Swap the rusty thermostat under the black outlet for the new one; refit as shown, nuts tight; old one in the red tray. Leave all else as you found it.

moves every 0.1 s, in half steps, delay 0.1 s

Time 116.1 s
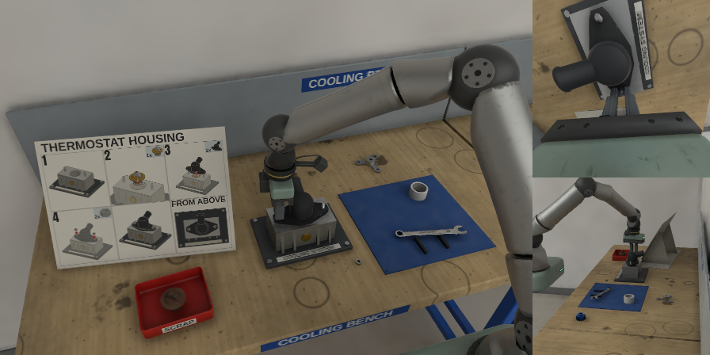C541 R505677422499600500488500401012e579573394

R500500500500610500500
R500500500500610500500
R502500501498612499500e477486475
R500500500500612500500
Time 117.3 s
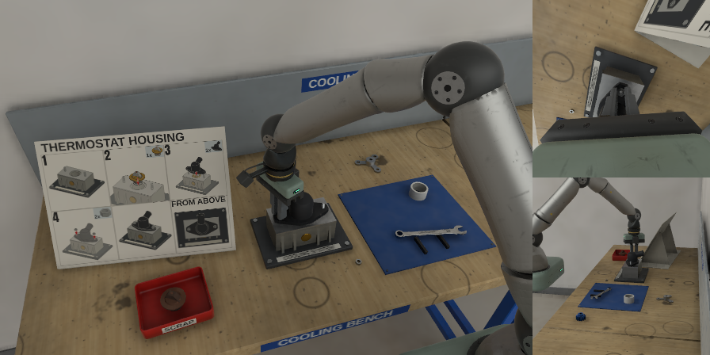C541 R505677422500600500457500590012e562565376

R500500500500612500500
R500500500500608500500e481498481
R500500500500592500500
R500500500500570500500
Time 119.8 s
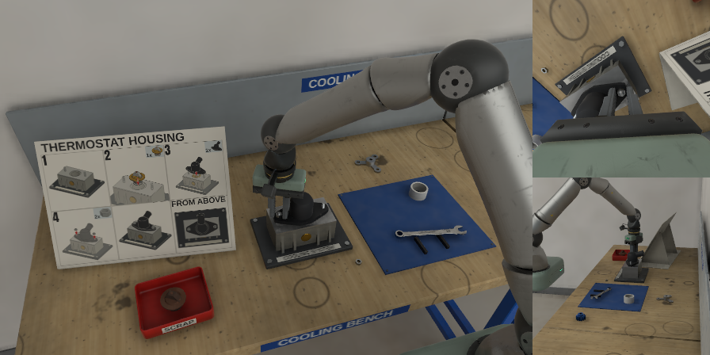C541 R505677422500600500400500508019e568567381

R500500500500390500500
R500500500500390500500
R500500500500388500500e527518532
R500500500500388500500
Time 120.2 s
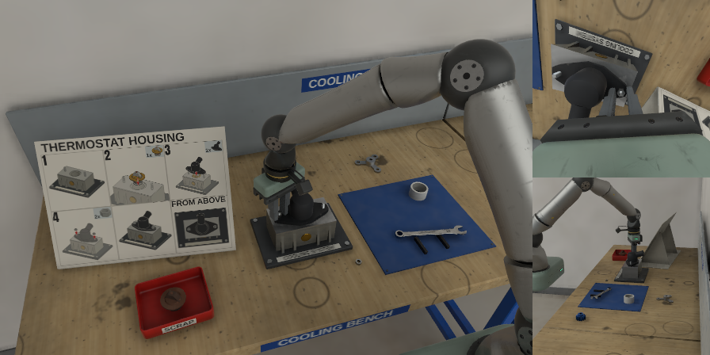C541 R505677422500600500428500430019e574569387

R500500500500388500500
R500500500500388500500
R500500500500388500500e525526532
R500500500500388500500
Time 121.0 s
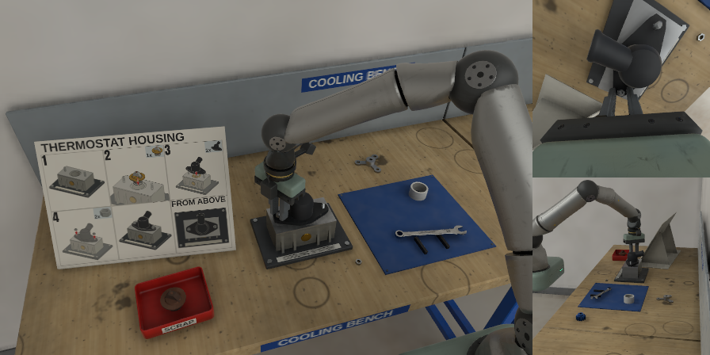C541 R505677422500600499585500448019e586582402

R500502500500418500500
R499500497500444500481
R500500500500476500500
hold
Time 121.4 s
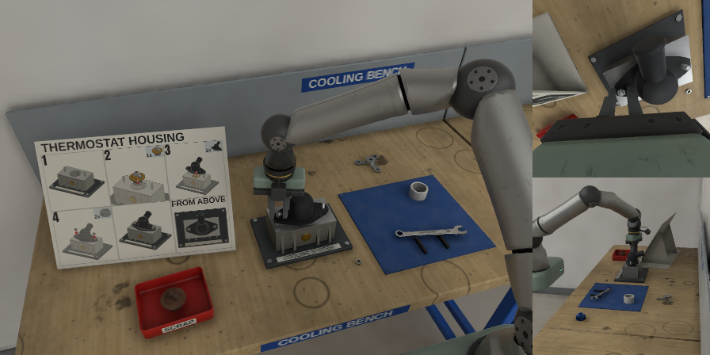C541 R505677422500600499600500500012e587585405

hold
R500502500500516500500
R500502500500542500500
R500502500500570500500e492482487
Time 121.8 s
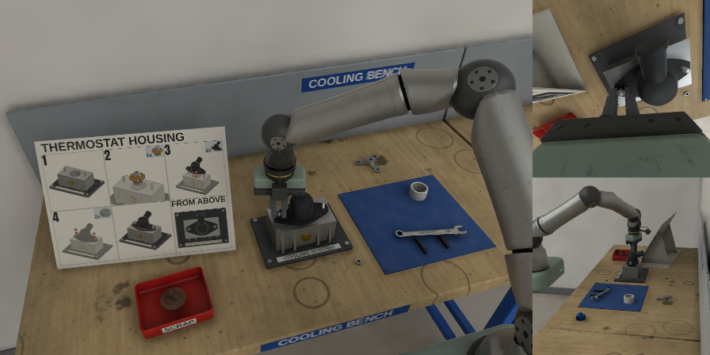C541 R505677422500600499600500490012e587584404

R500502500500596500500
R500502500500608500500
R500502500500612500500e482472473
R502502501500612500500
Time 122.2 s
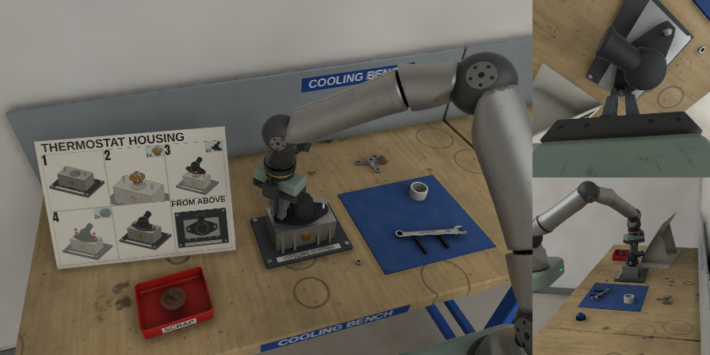C541 R505677422499600500575500434012e584579400

R502502501500612500500
R502502501501612498500
R502502501499610497500e477482475
R502502501500612500500
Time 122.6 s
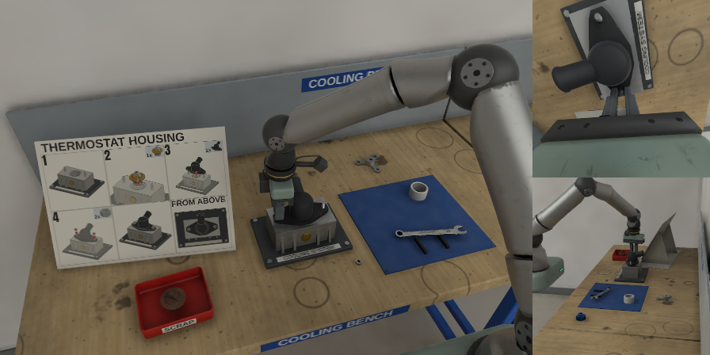C541 R505677422499600500488500401012e578572392

R502502501500612500500
R503502499498612499500
R503502499498612499500
R501502498501612498500e477490475
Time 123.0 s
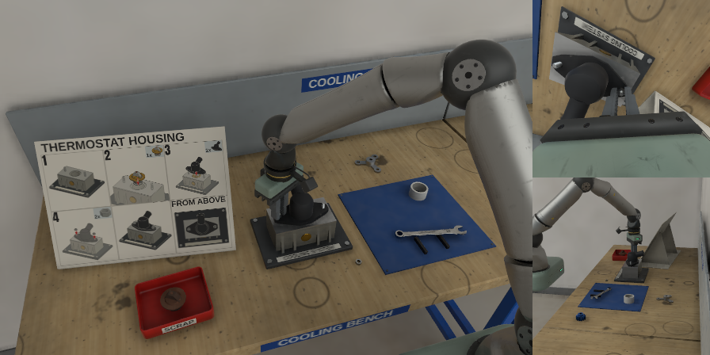C541 R505677422499600500417500444012e572568385

R501502498501612498500
R501500498498610499500
R501500498498610499500
R501500498500612500500
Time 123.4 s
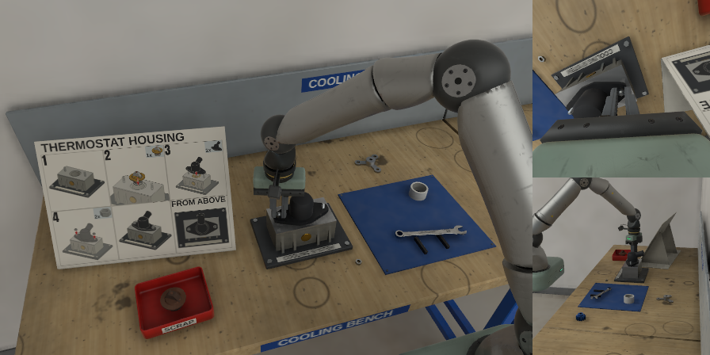C541 R505677422500600501401500516012e568567381

R501500498500612500500
R501500498500612500500
R500502500500610500500
R500502500500610500500e479498480
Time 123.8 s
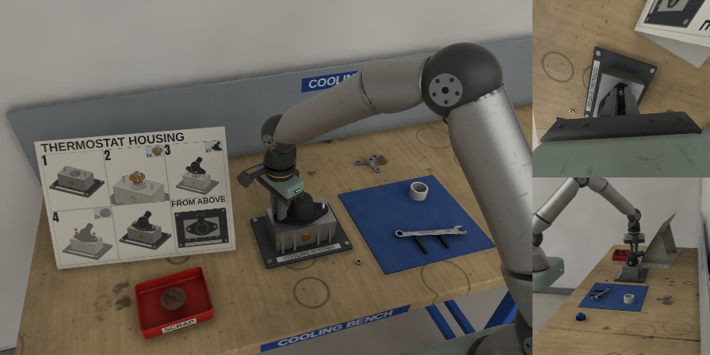C541 R505677422500600500457500590012e561565374

R500502500500612500500
R500500500500602500500
R500500500500582500500
R500500500500554500500
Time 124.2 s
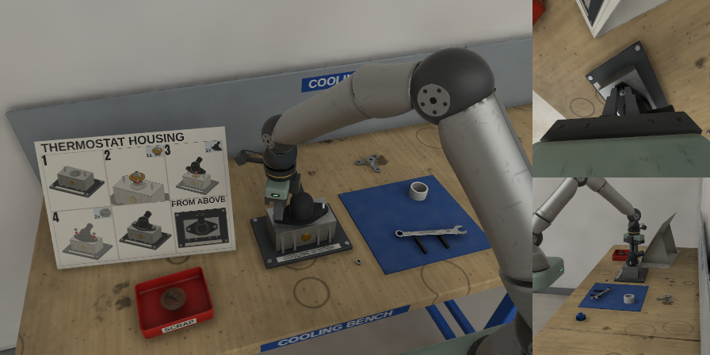C541 R505677422500600500534500594012e556565370

R500500500500524500500
hold
hold
R500500500500500500510
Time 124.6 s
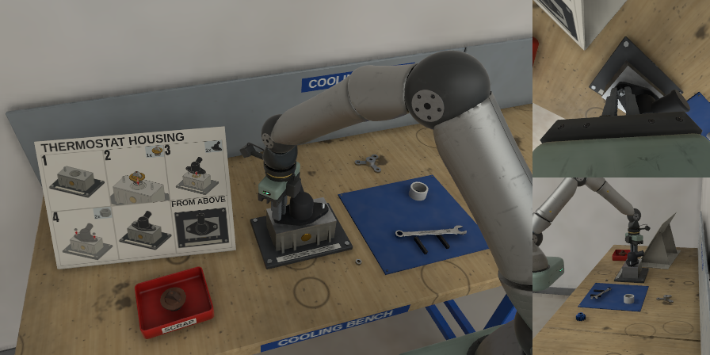C541 R505677422500600500550500586012e556565369

R500500500500500500507
R500500500500494500500
R500500500500470500500
R500500500500444500500
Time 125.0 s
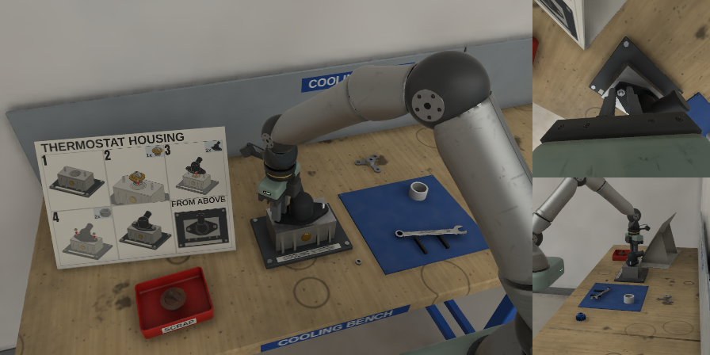C541 R505677422500600500546500589019e556565369

R500500500500416500500
R500500500500396500500
R500500500500390500500
R500500500500390500500
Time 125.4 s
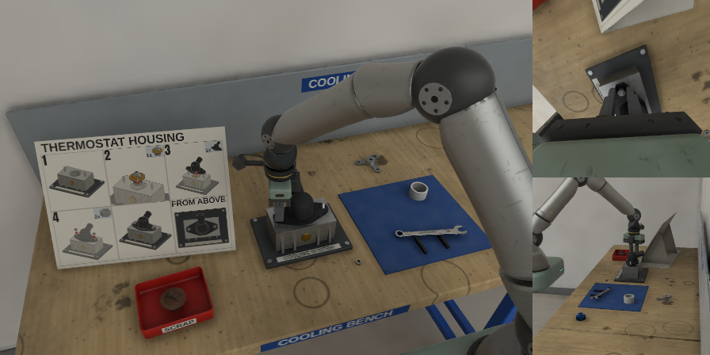C541 R505677422500600500480500598019e560565374

R500500500500388500500
R500502500500388500500
R500502500500388500500
R500500500500388500500e528508530
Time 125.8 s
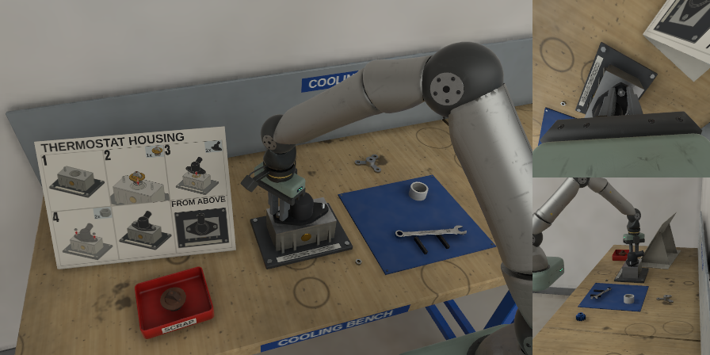C541 R505677422500600500413500549019e565566379

R500500500500388500500
R501500503500390500500
R500500500500390500500
R500500500500388500500
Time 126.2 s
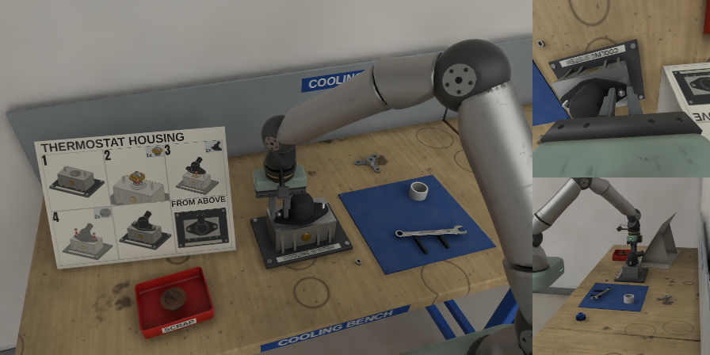C541 R505677422500600500406500467019e571568385

R500500500500388500500e528516530
R500500500500388500500
R500502500500388500500
R498500499500388500500
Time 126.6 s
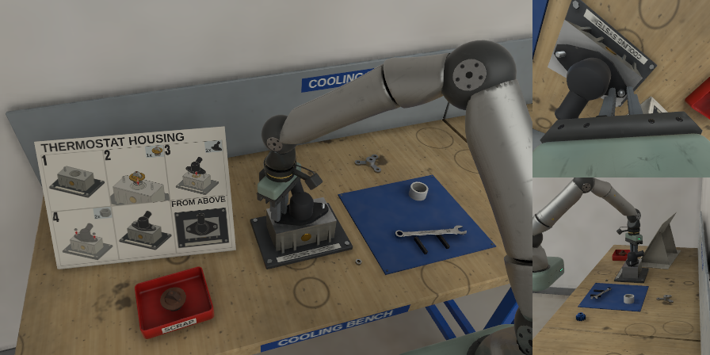C541 R505677422500600500464500407019e577572391

R500500500500390500500
R500500500500390500500e527526532
R500500500500388500500
R500502500500388500500
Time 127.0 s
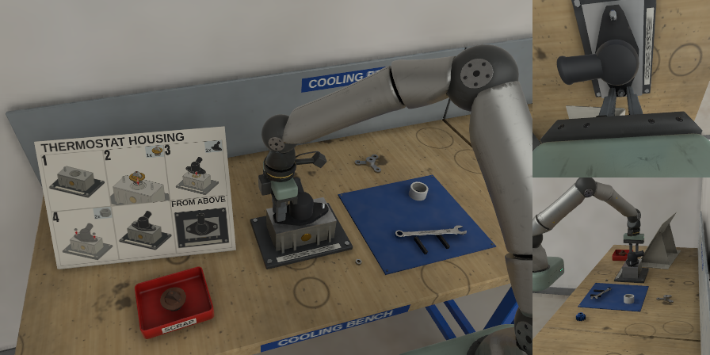C541 R505677422500600500547500412019e582577398

R500502500500388500500
R500500500500392500500
R500500500500408500500e520526523
R501500498500428500481
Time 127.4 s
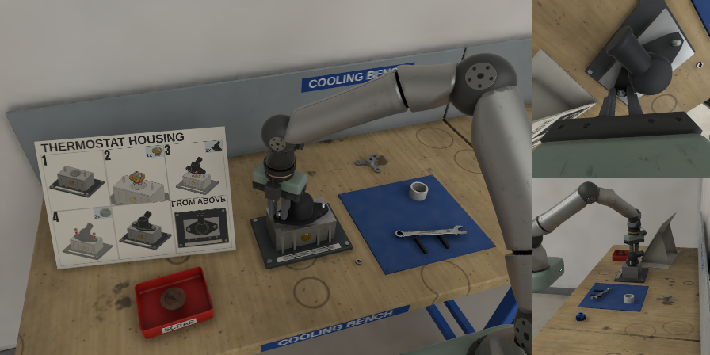C541 R505677422500600499594500466019e585581402

R500500500500460500500
hold
hold
R500500500500506500500
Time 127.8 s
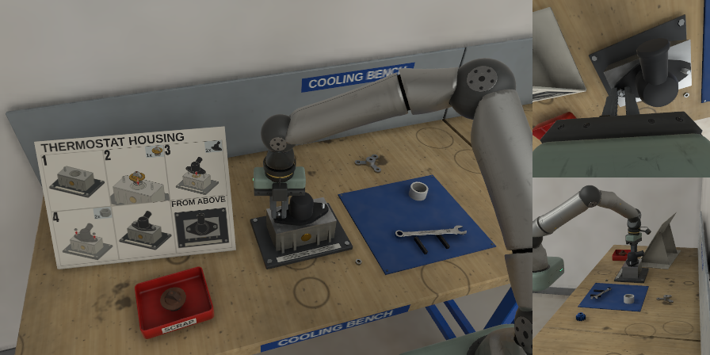C541 R505677422500600499600500500012e587584404

R500500500500528500500
R500500500500556500500
R500500500500584500500
R500500500500604500500e484474478
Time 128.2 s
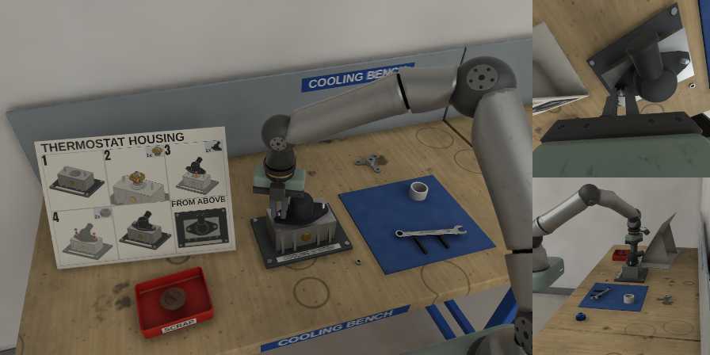C541 R505677422500600499595500470012e585581401

R500502500500610500500
R500502500500610500500
R500502500500612500500
R500502500500612500500e478478472
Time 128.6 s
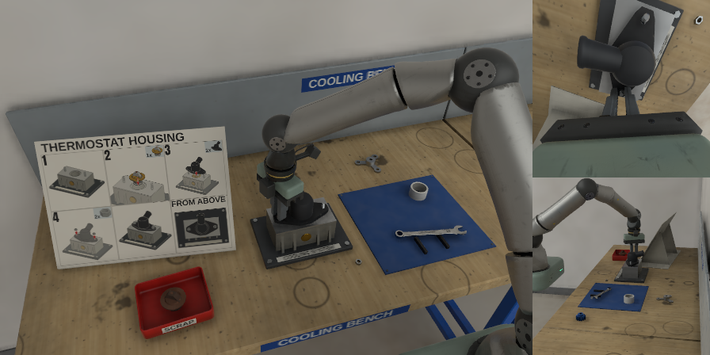C541 R505677422499600500541500409012e580575395

R500502500500612500500
R502500501498612499500
R500500500498612499500
R500500500501612498500
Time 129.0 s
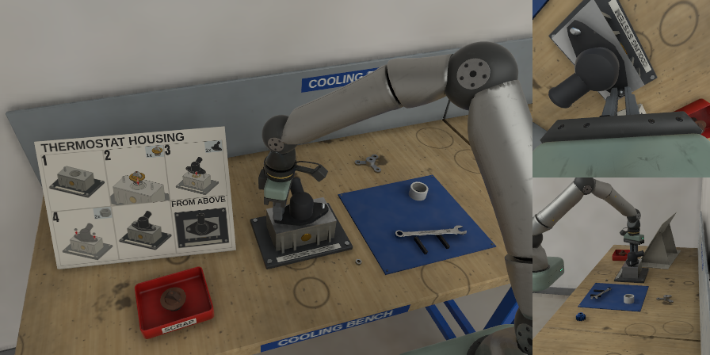C541 R505677422499600500457500410012e575570389

R500500500501610498500e477486475
R500500500500610500500
R500500500500612500500
R500500500500612500500
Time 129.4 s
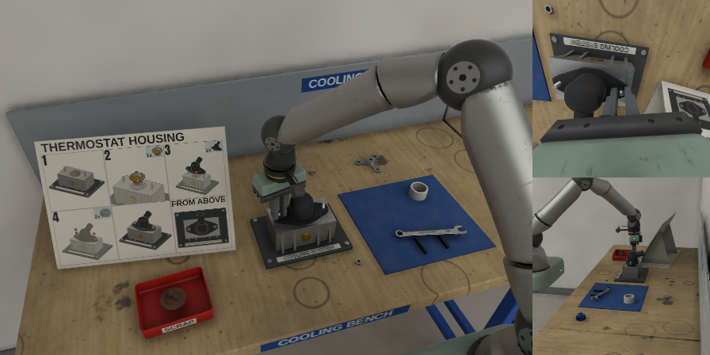C541 R505677422500600501407500462012e571568385

R500500500500612500500
R500500500500612500500
R500500500500612500500
R500500500500612500500e482496479
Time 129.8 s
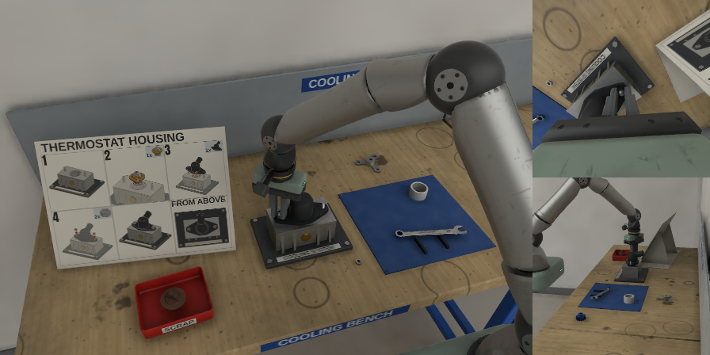C541 R505677422501600500417500555012e563566377

R500500500500612500500
R500500500500612500500
R500500500500610500500
R500500500500608500500
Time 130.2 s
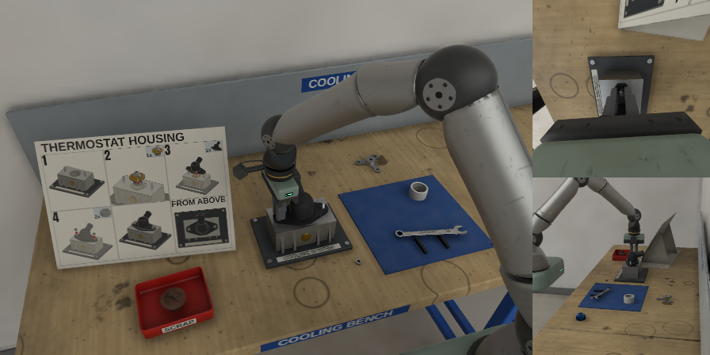C541 R505677422500600499488501599012e558565372

R500500500500592500500
R500500500501570498500
R500500500501540498500
hold
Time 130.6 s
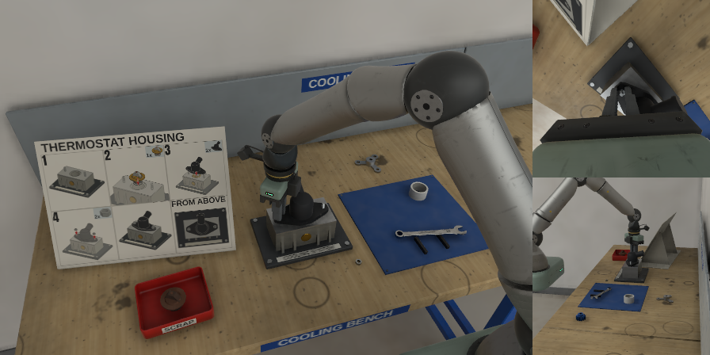C541 R505677422501600499548500588012e555565368

hold
R500500500500500500510
R500500500500500500507
R500500500500494500500
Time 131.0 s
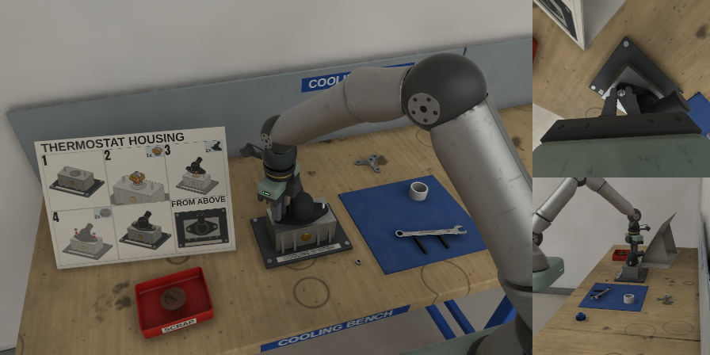C541 R505677422501600499551500586021e555565368

R500500500500470500500
R500500500500442500500
R502500501500416500500e524498523
R500500500500398500500
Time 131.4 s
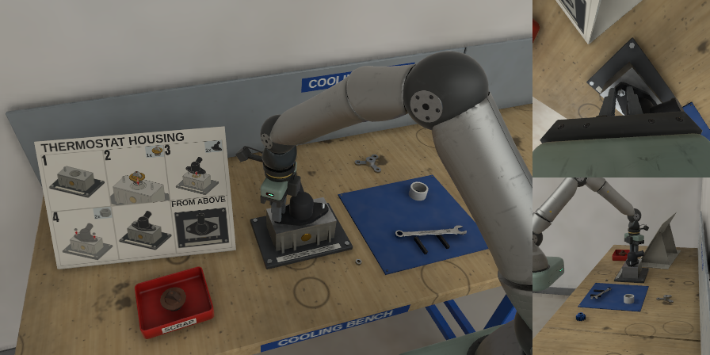C541 R505677422501600499529500596019e556565369

R500500500500390500500
R498500499500388500500
R500500500500388500500
R502502501500390500500
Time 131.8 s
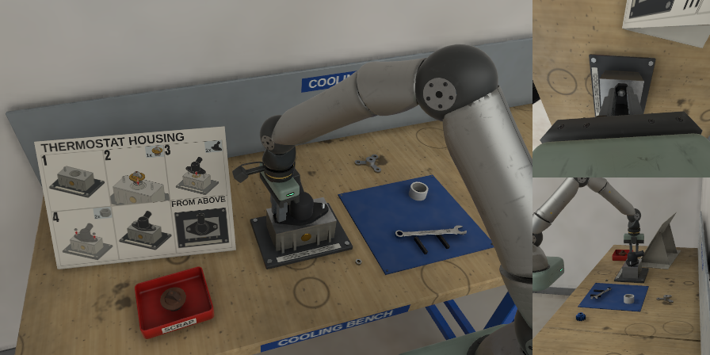C541 R505677422501600500441500581019e562566376

R500502500500390500500e528508530
R500500500500388500500
R501500503500388500500
R500500500500388500500
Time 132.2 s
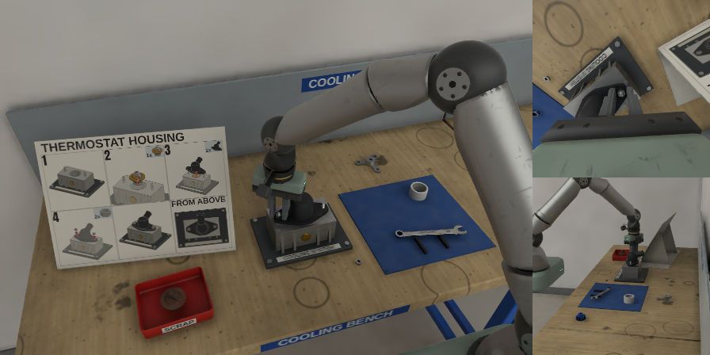C541 R505677422500600501400500508019e568567382

R500500500500390500500
R500500500500390500500
R500500500500388500500e527518532
R500500500500388500500
